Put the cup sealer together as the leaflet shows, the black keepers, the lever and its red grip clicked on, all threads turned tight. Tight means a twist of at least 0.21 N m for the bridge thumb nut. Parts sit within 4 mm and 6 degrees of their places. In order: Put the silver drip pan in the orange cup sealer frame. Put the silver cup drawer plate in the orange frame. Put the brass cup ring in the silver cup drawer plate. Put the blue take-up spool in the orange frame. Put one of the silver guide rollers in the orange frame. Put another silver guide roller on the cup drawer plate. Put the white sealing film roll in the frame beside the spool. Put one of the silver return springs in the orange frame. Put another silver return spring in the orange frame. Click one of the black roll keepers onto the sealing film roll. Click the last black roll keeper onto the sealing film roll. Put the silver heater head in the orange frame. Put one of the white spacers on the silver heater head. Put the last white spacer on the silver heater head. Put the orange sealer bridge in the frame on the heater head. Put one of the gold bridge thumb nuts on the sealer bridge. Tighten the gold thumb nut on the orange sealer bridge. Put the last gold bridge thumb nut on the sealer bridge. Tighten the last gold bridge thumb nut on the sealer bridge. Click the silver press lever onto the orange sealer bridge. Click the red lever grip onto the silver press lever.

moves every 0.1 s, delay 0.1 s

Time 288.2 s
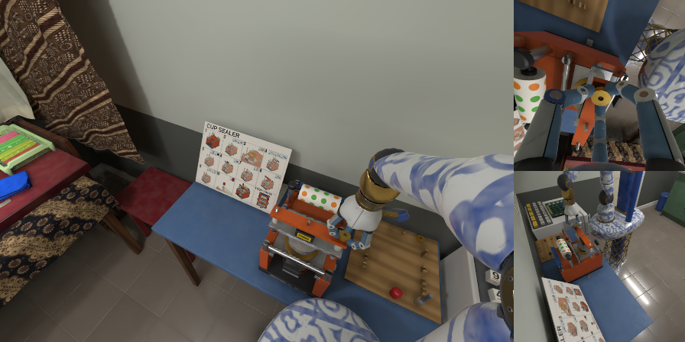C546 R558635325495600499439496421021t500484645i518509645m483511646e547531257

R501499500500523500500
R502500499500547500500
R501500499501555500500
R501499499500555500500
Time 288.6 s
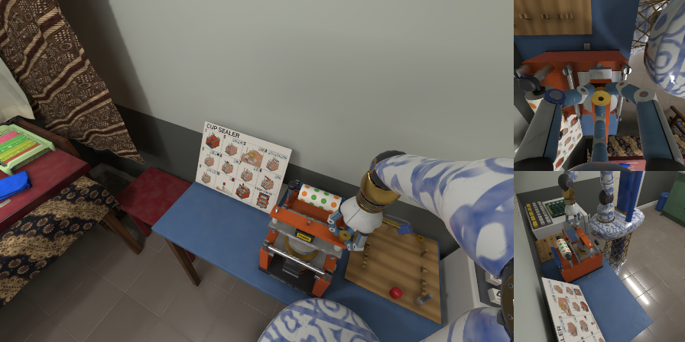C546 R558635325495600502411497455021t500485645i518509645m483512646e546531256

R500499498500555501500t500520489i470486480m529479478
R500499498500555501500
R499499498500555500500
R498499499500555500500
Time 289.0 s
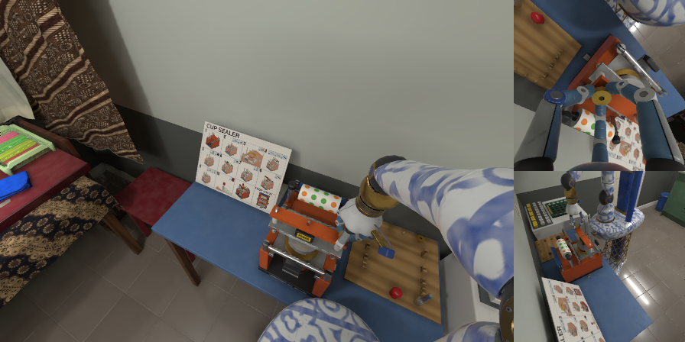C546 R558635324498600505407496536021t500485645i518508645m484512646e543530254

R498499500500555501500
R498499500501555501500e493500500
R498499501501555501500
R498499501500555501500i470488480
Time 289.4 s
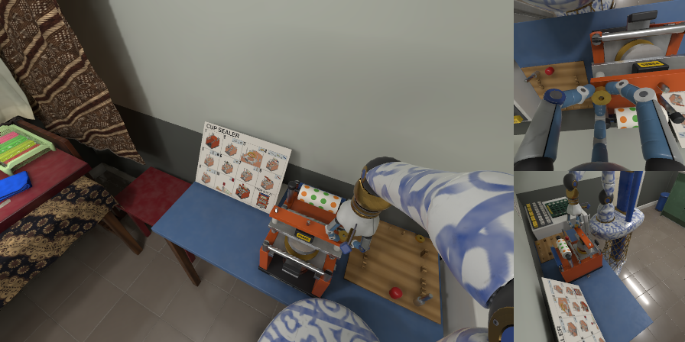C546 R558635324503600506464496593021t500484645i518508645m483511646e541530253

R498499502500555501500
R498499502501555500500
R498499503501556500500
R499499503501555500500
